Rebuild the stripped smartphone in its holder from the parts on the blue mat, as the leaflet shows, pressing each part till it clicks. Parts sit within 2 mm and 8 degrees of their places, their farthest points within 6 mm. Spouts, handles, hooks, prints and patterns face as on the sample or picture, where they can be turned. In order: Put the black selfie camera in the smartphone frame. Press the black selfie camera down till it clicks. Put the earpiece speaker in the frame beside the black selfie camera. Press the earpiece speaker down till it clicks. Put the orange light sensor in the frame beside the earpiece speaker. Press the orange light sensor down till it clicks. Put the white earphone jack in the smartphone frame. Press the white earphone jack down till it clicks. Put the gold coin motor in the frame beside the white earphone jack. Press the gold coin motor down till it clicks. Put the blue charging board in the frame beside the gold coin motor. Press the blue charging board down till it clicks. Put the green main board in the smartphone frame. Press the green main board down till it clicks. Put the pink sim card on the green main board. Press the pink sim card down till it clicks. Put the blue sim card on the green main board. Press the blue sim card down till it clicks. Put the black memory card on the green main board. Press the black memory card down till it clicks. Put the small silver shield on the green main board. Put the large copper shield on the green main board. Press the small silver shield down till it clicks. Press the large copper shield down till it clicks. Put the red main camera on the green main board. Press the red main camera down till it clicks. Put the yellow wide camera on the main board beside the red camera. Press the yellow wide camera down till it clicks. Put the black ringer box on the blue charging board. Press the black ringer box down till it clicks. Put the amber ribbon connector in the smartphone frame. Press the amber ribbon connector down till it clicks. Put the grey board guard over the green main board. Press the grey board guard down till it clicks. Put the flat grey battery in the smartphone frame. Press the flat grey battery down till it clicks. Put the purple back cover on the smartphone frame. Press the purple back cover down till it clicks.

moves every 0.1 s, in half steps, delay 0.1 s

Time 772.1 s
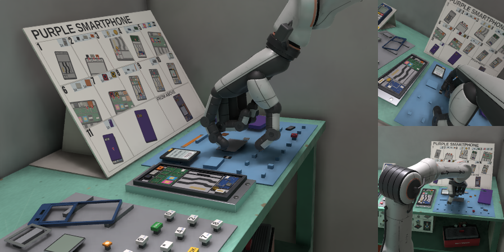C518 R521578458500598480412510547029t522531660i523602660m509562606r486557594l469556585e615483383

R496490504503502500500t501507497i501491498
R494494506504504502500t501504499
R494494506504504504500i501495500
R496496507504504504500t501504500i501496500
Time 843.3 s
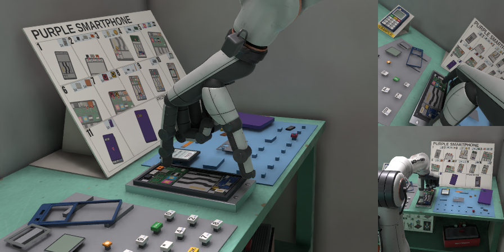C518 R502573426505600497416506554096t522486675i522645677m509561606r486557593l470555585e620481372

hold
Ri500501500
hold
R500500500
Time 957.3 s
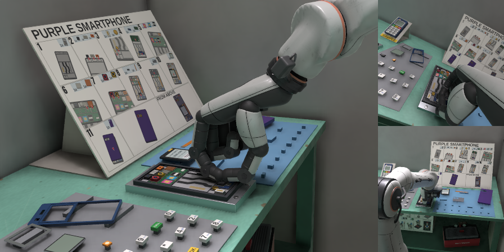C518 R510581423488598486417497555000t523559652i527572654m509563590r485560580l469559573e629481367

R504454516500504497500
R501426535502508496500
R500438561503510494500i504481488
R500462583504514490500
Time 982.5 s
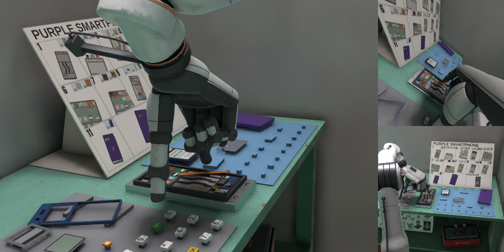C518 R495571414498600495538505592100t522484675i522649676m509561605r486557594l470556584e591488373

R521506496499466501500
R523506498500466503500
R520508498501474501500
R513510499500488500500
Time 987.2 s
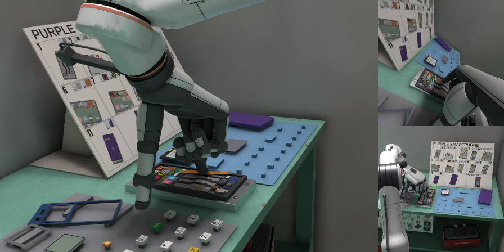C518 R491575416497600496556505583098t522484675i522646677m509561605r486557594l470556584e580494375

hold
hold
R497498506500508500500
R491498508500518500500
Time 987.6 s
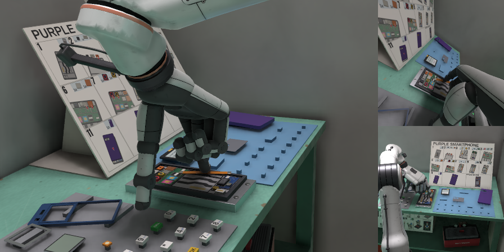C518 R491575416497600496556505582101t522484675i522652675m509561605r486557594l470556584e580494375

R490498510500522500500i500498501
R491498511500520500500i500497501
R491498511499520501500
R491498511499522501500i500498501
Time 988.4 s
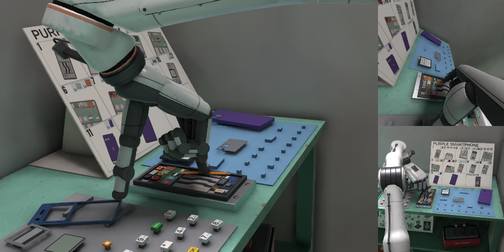C518 R486574420495600497579506561099t522484675i522649676m509561605r486557594l470556584e568503379

R501494501
R503486500
R504478499
R506474494
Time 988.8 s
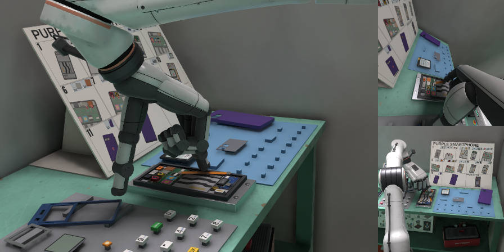C518 R486572420496600497579505561099t522484675i522648676m509561605r486557594l470556584e568503379

R507482493
R507492493
R506496497
hold
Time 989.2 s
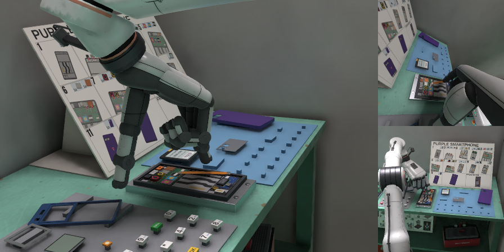C518 R487570419496600497579505561099t522484675i522648676m509561605r486557594l470556584e569502379

hold
Rt500504501i500498501
Rt500506502
Rt500512503i500492502m500500497r500500498l500500498
Rt500501500i500499500m500501500r499500500l500500501
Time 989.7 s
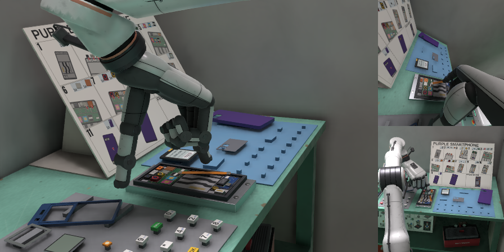C518 R487569419496600497579505561093t522489676i522645677m509561605r486557594l470556584e569502379

Rm500500501l500500501
Rr500500501
hold
Rt499499500
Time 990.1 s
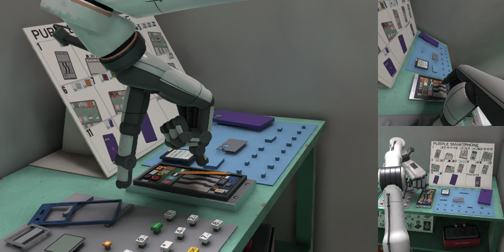C518 R487569419496600497579505561090t522489676i522639679m509562606r486557594l469556585e569502379

hold
Rt500499500i500506498
R504502499500492500500t500496499i500509497
R507506496500480500500
R509506492499474501500
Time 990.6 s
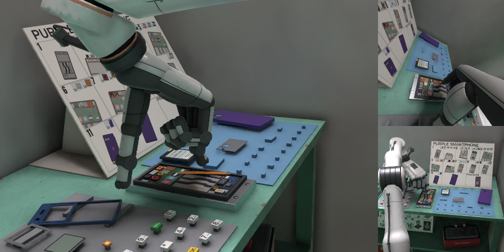C518 R487570419496600497577505563093t522487676i522641679m509561606r486557594l470556585e570502378

R512508492499472501500
R514510492500470500500
R514512492501474501500
R511512495501484501500
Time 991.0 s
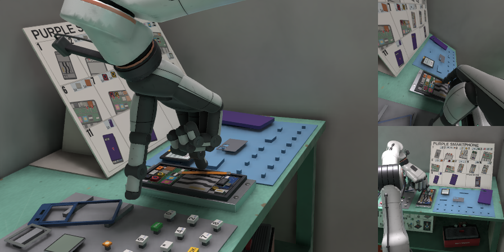C518 R490573416497600495560506580097t521484675i522643678m509561606r486557594l470556585e579495375

R506510497
hold
Ri500506498
Ri500506498
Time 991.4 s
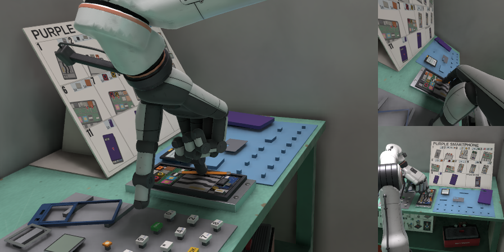C518 R490574416497600496556505583097t521484675i522644678m509561606r486557594l470556585e580494375

Ri500507498
hold
Ri500505498
hold
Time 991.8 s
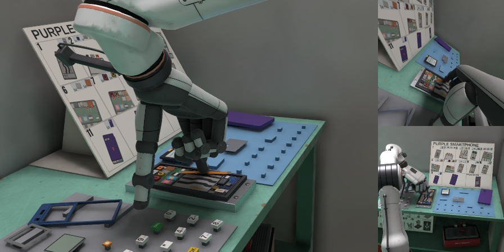C518 R490575416497600496556505582100t521484675i522650676m509561606r486557594l470556585e579494375

R500498503500506500500i500501500
R496498507500514500500i500499500
R491500508500518500500i500497501
R490498510499520501500i500498501
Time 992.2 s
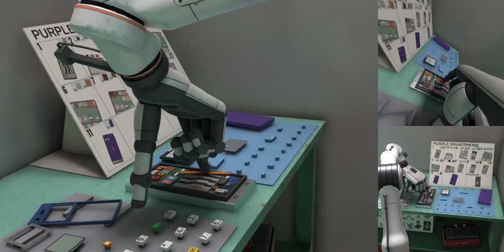C518 R490575417497600496562505578100t521484675i522649676m509561606r486557594l470556585e576497376

R491498511499522501500
R491498511500522500500
R493500510500520500500
R493498510499518501500
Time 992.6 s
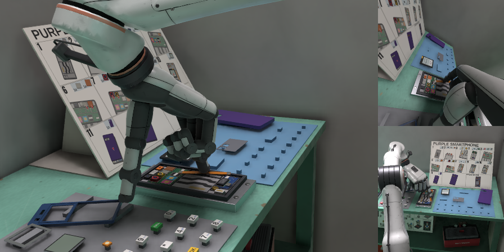C518 R487575419496600497574505567100t521484675i522649676m509561606r486557594l470556585e570502378

R494498508499514501500
hold
R501496501
R503488500500500500500
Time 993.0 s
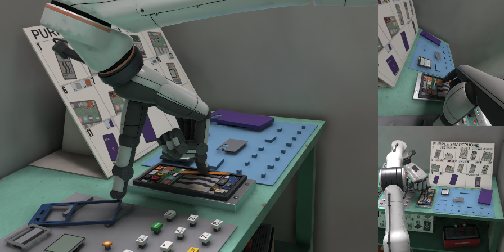C518 R486575420495600497579506561100t521484675i522649676m509561606r486557594l470556585e567504379

R504480499
R506476494
R507478493
R507486493
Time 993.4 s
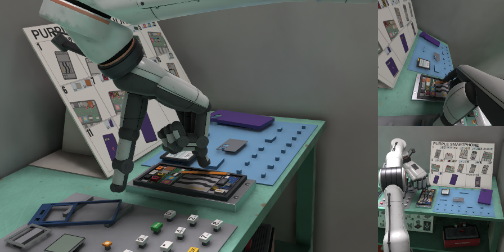C518 R486570419495600497579506561100t521484675i522649676m509561606r486557594l470556585e568503379

R507494496
hold
hold
Rt500501500i500499500
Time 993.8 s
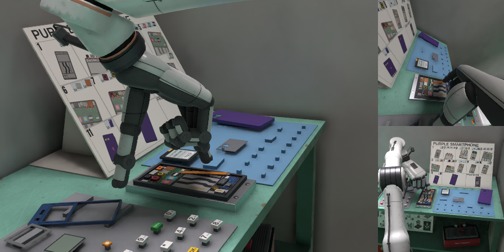C518 R487569419496600497579506561100t521484675i522649676m509561606r486557594l470556585e569502379

hold
Rt500504501i500496501
hold
hold
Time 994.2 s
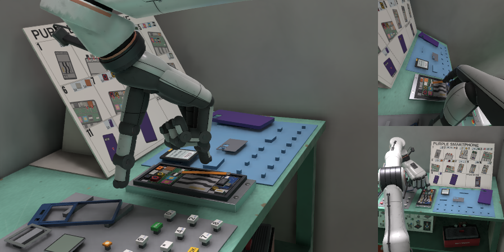C518 R487569419496600497579505561096t521486676i522646677m509561606r486557594l470556585e569502379

hold
R504504499500486500500t500499500i500501500
R509510495500472500500t500496499i500504499
R513514490500466500500
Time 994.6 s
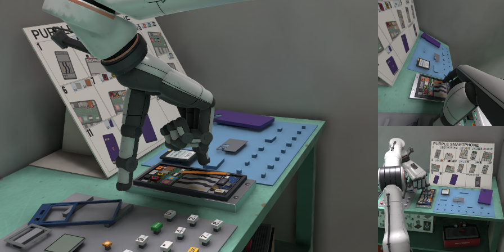C518 R488571418496600496573505569096t521486676i522646677m509561606r486557594l470556585e572500378

R516518488500466500500
R512516492500478503500
R506510497
R503506500500500500500
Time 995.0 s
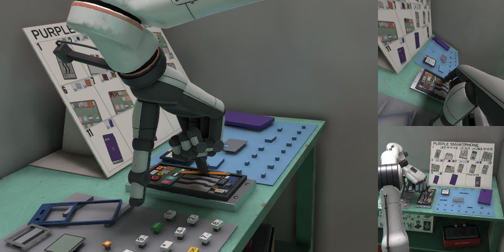C518 R490574416496600496560506580099t521484675i522648676m509561606r486557594l470556585e577496376

hold
hold
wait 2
Ri500499500
R500498503499504501500
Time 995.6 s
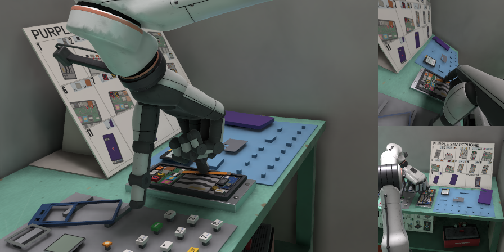C518 R490575416497600496560505580099t521484675i522649676m509561606r486557594l470556585e577496375

R497498506499510501500
R494500508499516501500
R494500508499518501500
R491498508500518500500
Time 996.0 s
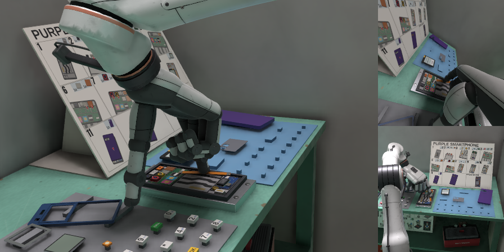C518 R488575418496600496567505574099t521484675i521648676m509561606r486557594l470556585e575498376

R491498508500518500500
R494500508499518501500i500498500
R496498510499516501500i500496501
R497498508499512501500i500495502
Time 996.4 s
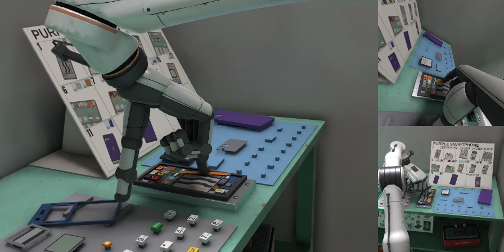C518 R487575419496600497577505564099t521484675i522648676m509561606r486557594l470556585e569502378

R498500504i500493502
R500496500i500492502
R501490499i500492502
R503482497i501493502
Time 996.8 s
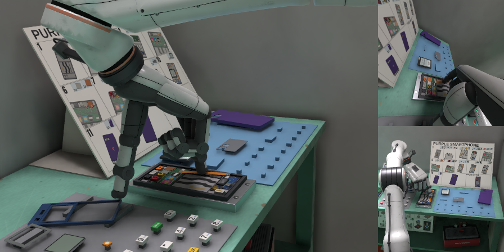C518 R486574420496600497579505561095t521484675i521640678m509561606r486557594l470556585e567504379

R504476496i500501500
R506478494500500500500i500508498
R509486495i499510498
R507492496i500507498
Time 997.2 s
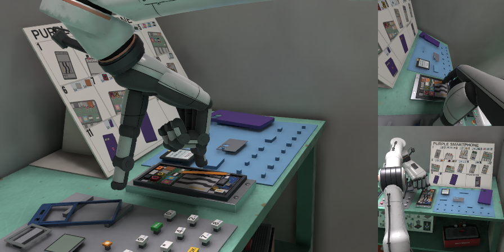C518 R487570419496600497579506561098t521484675i522646677m509561606r486557594l470556585e568503379

R504496499
hold
Rt500503501i499500500
Ri500498501m500500499
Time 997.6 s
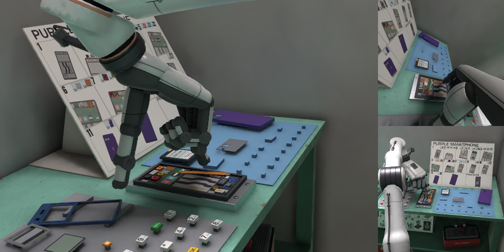C518 R487570419496600496579506561096t521485675i522643678m509561606r486557594l470556585e569503379

Rt500511503i500490503m500500497r500500497l501500497
Rt500502501i500501500m500501500r499500500l501500500
Rm500500501r500500501
Ri500507498
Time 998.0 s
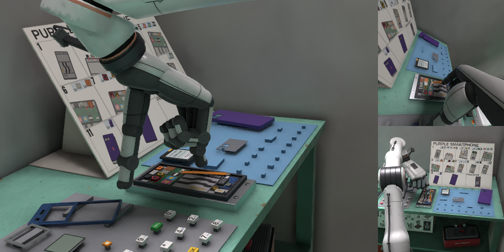C518 R487570419496600496579506561089t521491677i521640679m509562604r486557593l470556584e569503379

hold
hold
R504504496500488500500t500496499i500504499
R507510493500476500500t500496499
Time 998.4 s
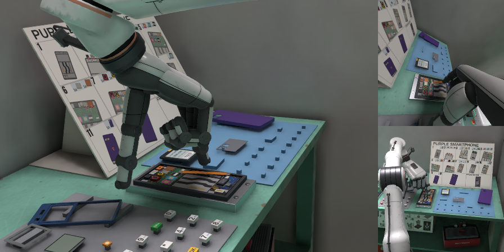C518 R487570419496600496578505562093t521488676i521644677m509562606r486557594l470556585e569503379

R513512490501468501500
R514514489501468501500
R512514492500480500500
R504512499
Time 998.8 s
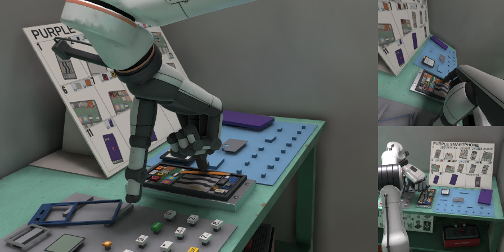C518 R489574416497600496562505578099t521485675i521648676m509562606r486557594l470556585e577496376

R501506501
hold
R503500500499500501500
hold
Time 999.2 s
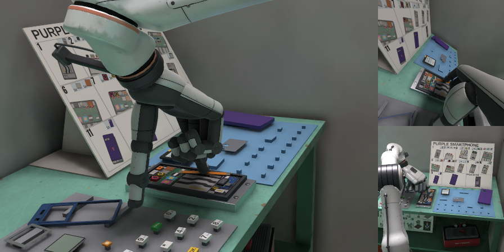C518 R489575416497600496562505578099t521485675i521649676m509562606r486557594l470556585e576496376

hold
R498500504499510501500
R493500507499518501500
R491500511500522500500
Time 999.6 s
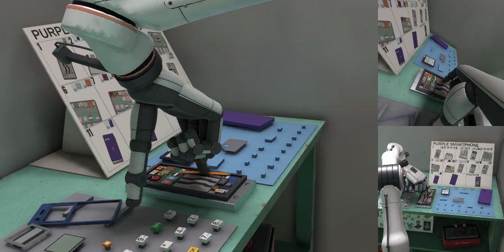C518 R489575417496600496566505575099t521485675i521649676m509562606r486557594l470556585e576497376

R491498511500522500500
R491498511499522501500
R491498511499520501500i501500500
R494500508499512501500
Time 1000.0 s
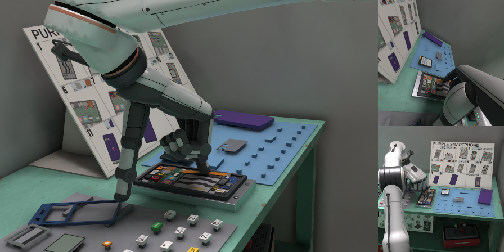C518 R486575420496600497578505562099t521485675i521649676m509562606r486557594l470556585e568503379

R500498503
R503492500i500499500
R503486500
R504478499
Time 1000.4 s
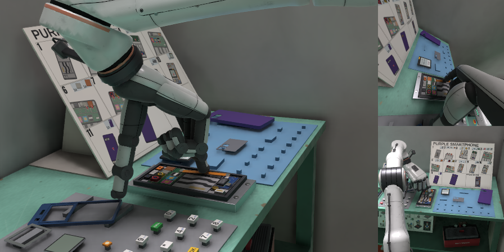C518 R486574420496600497579506561099t521485675i522648676m509562606r486557594l470556585e567504379

R507476496
R507480493
R507490493
hold
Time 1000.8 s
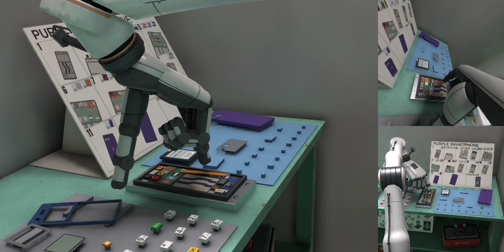C518 R487570419495600497579506561099t521485675i522648676m509562606r486557594l470556585e569503379

R503498500
hold
R503498500t500503501i500497501
hold
Rt500503501
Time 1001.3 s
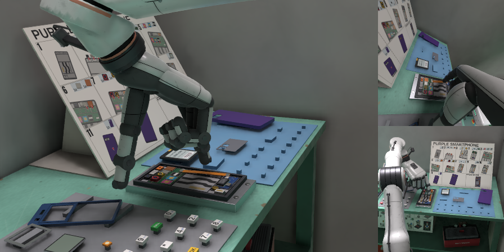C518 R487570418495600496579506561096t521487676i522646677m509562606r486557594l470556585e569502379

hold
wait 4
R503502503500494500500t500497499i500503499
R503508503500486500500t500496499
R506512500500482500500
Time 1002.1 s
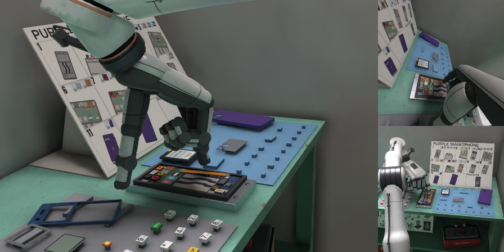C518 R487570419496600496578506562095t521488676i522646677m509562606r486557594l470556585e569502379

R509516497500480500500
R506516497
R504512499501496501500
R503506500
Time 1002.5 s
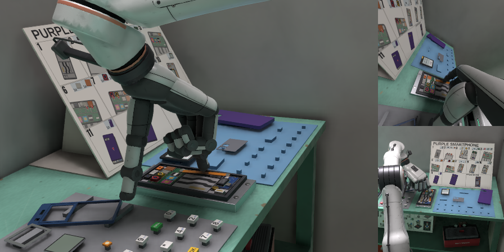C518 R488574418496600496570506571099t521484675i522648676m509562606r486557594l470556585e572499377

hold
hold
hold
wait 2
R498498504499508501500
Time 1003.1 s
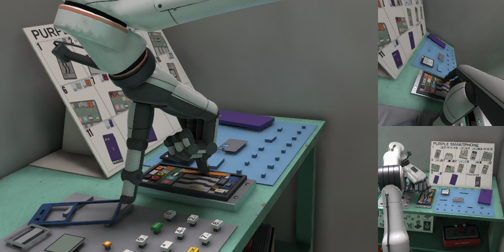C518 R488575418496600497570505572100t521484675i522648676m509562606r486557594l470556585e573499377

R494498508499516501500
R494498511500520500500i500498500
R494498511500518500500i500496501
Ri500498501
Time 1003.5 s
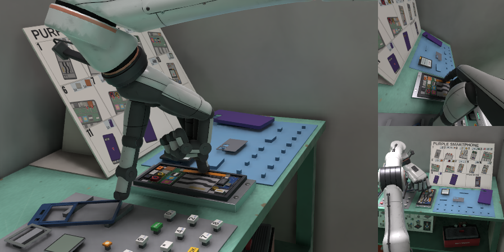C518 R486575420496600497577505563099t522484675i522647676m509562606r486557594l470556585e569502379

R501498504500504500500i500501500
R503492500
R503486500i500502499
R504478496
